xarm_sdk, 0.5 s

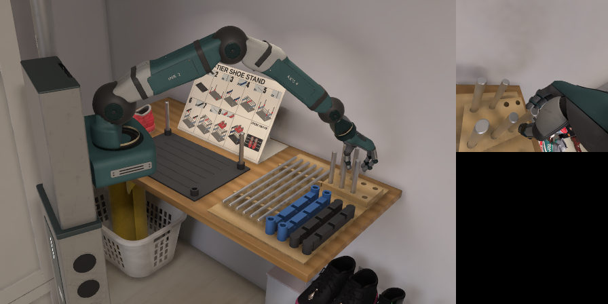R 742 -230 129, 5 10 -99, 88 -48 -1, 31, tips 15 24 125, 24 69 126, 7 70 125. Base. Camera -290 -1240 929, 43 76 -48, 88 -48 2
arm.set_servo_cartesian([741.6, -229.9, 128.6, -179.5, -6.5, 61.0])
arm.set_gripper_position(271)
arm.move_thumb(15.2, 23.9, 124.7)
arm.move_index(23.7, 69.2, 125.6)
arm.move_middle(6.7, 69.8, 125.3)
base.move(0.0, 0.0, 0.0)

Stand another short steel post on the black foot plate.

arm.set_servo_cartesian([741.7, -229.9, 128.8, -179.6, -6.4, 61.0])
arm.set_gripper_position(92)
arm.move_thumb(15.3, 34.4, 124.7)
arm.move_index(23.7, 57.5, 125.7)
arm.move_middle(6.7, 60.0, 125.4)
base.move(0.2, 0.0, 0.0)
